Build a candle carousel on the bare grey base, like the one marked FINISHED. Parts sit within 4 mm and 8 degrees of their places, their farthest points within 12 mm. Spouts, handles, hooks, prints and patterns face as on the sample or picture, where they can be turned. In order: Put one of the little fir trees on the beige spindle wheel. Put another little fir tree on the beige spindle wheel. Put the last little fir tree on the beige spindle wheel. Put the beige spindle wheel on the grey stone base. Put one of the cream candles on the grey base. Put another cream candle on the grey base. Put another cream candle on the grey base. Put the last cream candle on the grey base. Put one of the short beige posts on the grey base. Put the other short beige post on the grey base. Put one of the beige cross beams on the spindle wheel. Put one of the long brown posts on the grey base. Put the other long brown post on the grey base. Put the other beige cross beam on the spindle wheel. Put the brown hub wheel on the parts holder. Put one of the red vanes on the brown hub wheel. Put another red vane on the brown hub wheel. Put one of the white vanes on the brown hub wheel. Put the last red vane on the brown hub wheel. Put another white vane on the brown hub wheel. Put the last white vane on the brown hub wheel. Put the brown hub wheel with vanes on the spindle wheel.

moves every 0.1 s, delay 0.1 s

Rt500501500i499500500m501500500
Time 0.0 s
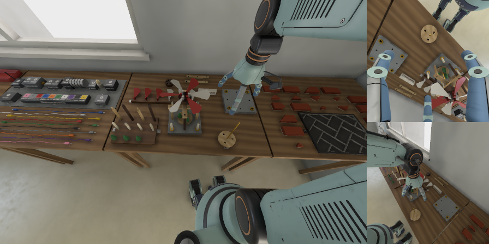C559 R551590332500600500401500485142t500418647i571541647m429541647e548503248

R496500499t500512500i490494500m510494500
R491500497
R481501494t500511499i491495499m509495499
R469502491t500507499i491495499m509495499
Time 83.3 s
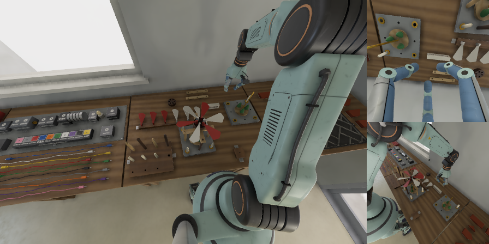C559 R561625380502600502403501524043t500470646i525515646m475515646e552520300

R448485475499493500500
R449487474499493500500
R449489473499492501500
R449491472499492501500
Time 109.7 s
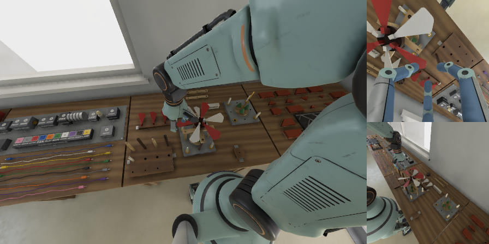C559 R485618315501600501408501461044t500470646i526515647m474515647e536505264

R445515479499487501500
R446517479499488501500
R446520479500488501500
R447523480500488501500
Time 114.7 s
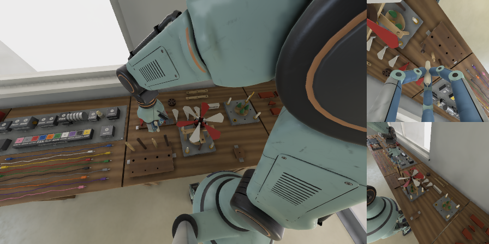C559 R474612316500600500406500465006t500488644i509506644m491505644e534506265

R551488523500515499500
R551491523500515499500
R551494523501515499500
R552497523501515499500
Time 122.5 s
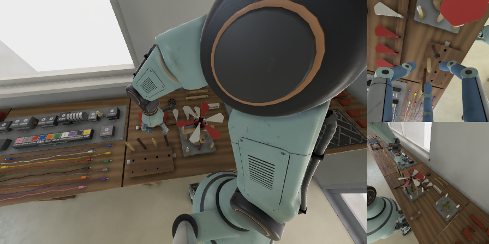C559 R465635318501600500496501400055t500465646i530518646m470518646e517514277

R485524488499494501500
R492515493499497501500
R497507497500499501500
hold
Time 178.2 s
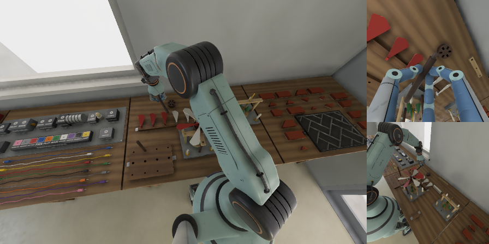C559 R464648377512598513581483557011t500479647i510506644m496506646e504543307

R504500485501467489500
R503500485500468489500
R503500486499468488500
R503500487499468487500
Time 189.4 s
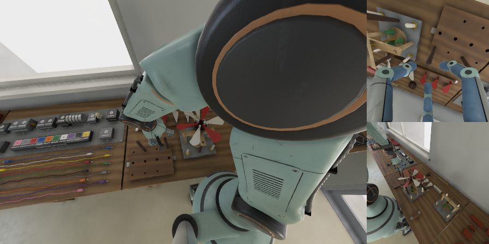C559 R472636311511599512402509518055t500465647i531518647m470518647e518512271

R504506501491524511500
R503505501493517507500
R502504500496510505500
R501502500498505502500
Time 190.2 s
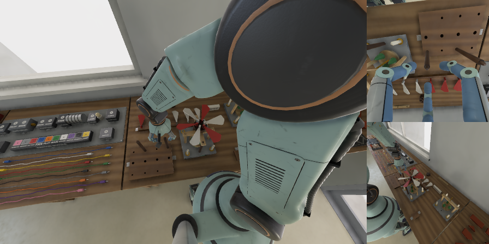C559 R474639311500600500410500544055t500465647i531518647m470518647e521512274

R500513502
R500522502t500512500i489494500m511494500
R500528502t500512500i489494500m511493500
R500531501t500511500i489494500m510494500
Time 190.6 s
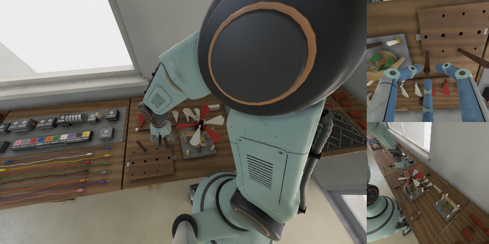C559 R474646312500600500410500544031t500477647i521512647m480512647e518514277

R500530500t500504499i495497498m506496498
R501524500t500513493i483490490m518490489
R501516500t500504499i495497498m505497498
R500508500t500513495i485491493m514492493
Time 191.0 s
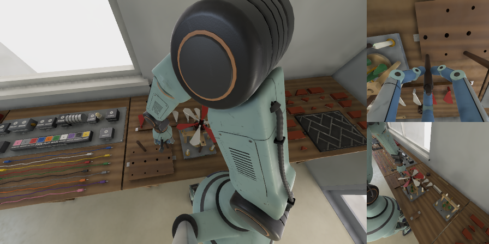C559 R474657312500600500410500544011t500486645i512507645m490506644e511519283

R500504500t500522488i474485482m524486483
Rt500528481i466480471m532482472
Rt500526483i469481473m530483475
Rt500524485i471481476m528484478
Ri472481477m527484479
Rt500523485
Rt500523486
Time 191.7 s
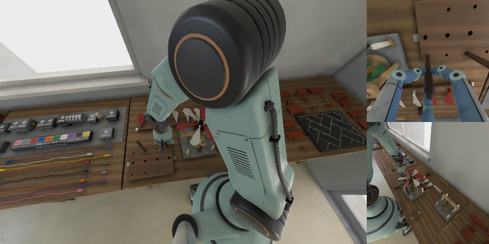C559 R474658312500600500410500544009t500488645i512508645m490506645e510520284

Ri472481478m526485480
hold
R500500500
R500495500
R500489500
R499486503
R498485507500501500500t500522486i473481478m525486481
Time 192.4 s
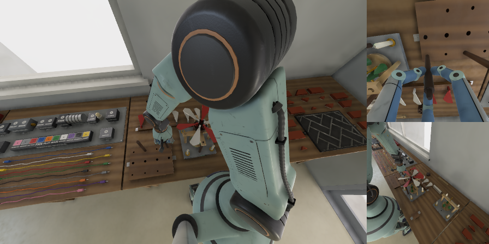C559 R474655312500600500410500544009t500487645i512508646m491506645e512519283

R496482518500504500500
R495478530500507500500
R497474540500510500500
R500471547500513500500
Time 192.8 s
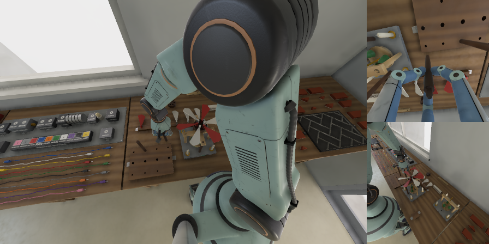C559 R472647322500600500414500551009t500487646i511509646m492505644e515518283

R507472549500516500500t500523486i475477477m521488484
R514474549500518500500t500517489i480486483m517491487
R524477546500520500500t500516490i481487485m516492488
R533481542501521500500t500498501i502499501m496504504
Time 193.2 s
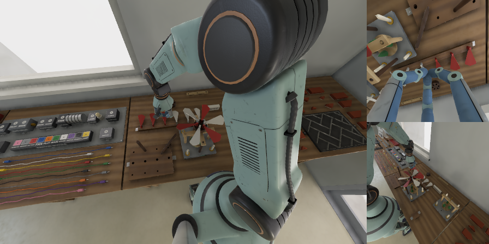C559 R476635343500600499429500570000t500491644i506506643m498500640e519518288

R541485538501523500500t500505497i493493495m505498498
R546489533500524500500t500513493i484488488m513494492
R549492529500526499500t500515492i482488487m514493490
R552495526500526499500t500509496i489493493m508497496
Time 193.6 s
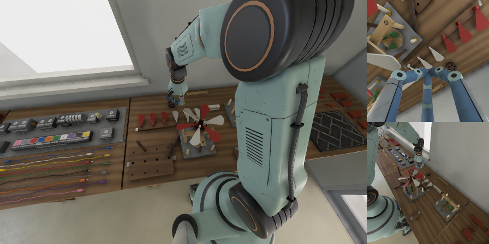C559 R497629360500600499463500593000t500490644i506505644m497500641e529518293

R553497523501527499500t500496502i504501502m493505504
R553498521501527499500t500496502i506502503m491506505
R554498520500528500500
R555499519500528500500
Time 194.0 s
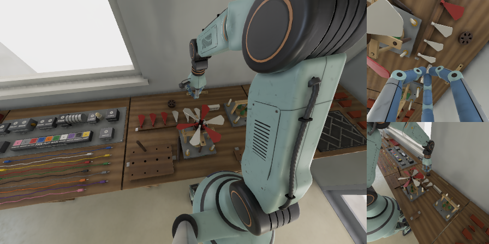C559 R518628369500600500497500600007t500487646i510506646m491504645e536518296

R555500518500527499500i501500500
R555501518500527499500
R555501518500527499500
R555501518500527499500t500501500i499500500
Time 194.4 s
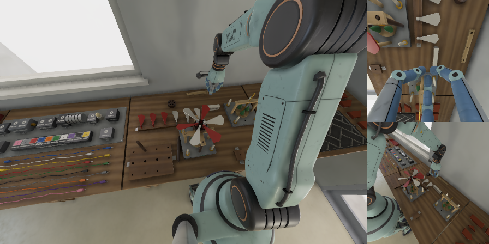C559 R545628377500600499543501590011t500486646i512506646m488506646e547521301

R555501518501525500500m501500500
R556502517501524500500
R555503518500523499500
R555504519500522499500
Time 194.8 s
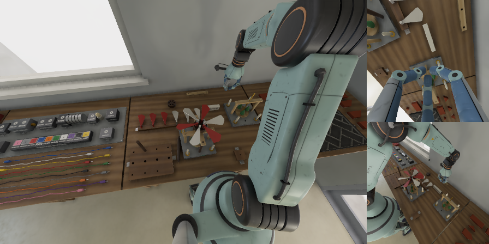C559 R570629385499600500573501568009t500487646i511506646m489506646e557527307

R554507518500520499500
R539507513500514499500
R517504506501506499500
hold
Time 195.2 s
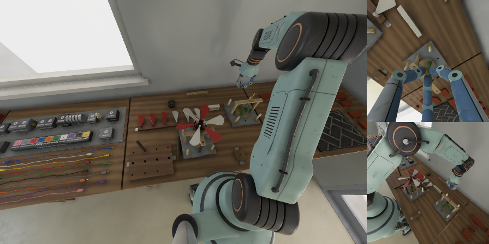C559 R586631390500600500586500552009t500488646i511506646m489506646e565533312

hold
R495500496500499500500t500489500i509506500m490506500
R490499491500498500500t500488500i510506500
R479494483500495500500
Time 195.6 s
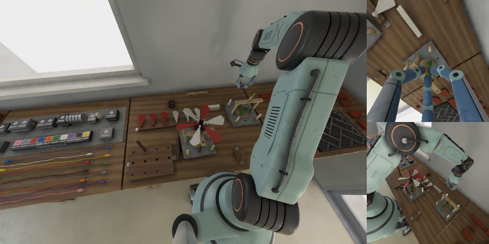C559 R584631388500600500585500553023t500480646i516510646m483509646e563531311

R469491475500491500500
R463488468500488499500
R460487463500485499500
R460487461500482499500
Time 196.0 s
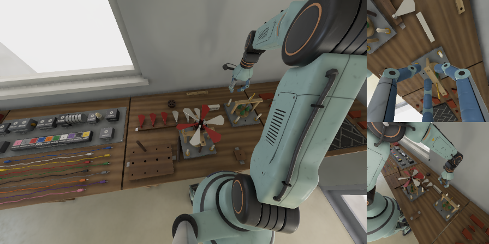C559 R571627378501600501577498564032t500476646i521512646m479512646e558523303

R460488460499480499500
R461489460499478499500
R462490459499476499500
R463491457499474499500
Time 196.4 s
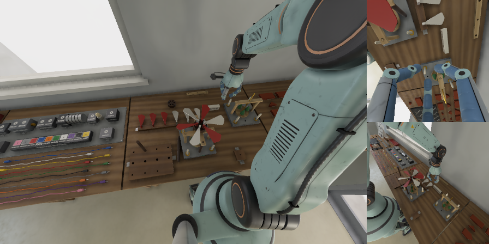C559 R552621358503600502549497587032t500476646i521512646m479512646e549510283

R463492456499473499500
R464493455499472499500
R465494455498471499500
R465496456498471498500
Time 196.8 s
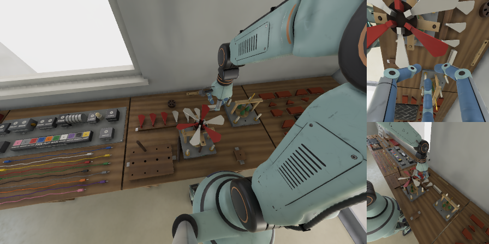C559 R536618339505600503509497600032t500476646i521512646m479512646e546505266

R465497456498470498500
R465498455498470498500
R464499455498470498500
R464502456497469499500
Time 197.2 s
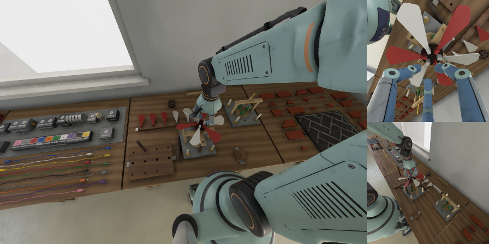C559 R523617322507600504470498595032t500476646i521512646m479512646e547503256

R463504458497469499500
R461507460497470498500
R459511462497472498500
R458519468497472498500
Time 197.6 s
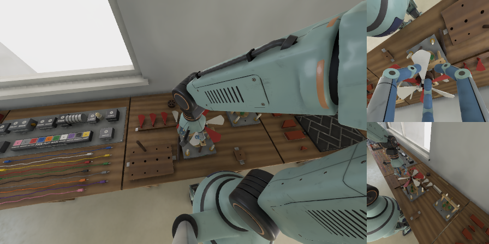C559 R504620302509599505428503569032t500476646i521512646m479512646e548502252

R459528475497473498500
R466538485497475498500
R473547493497476499500
R482554498498478499500
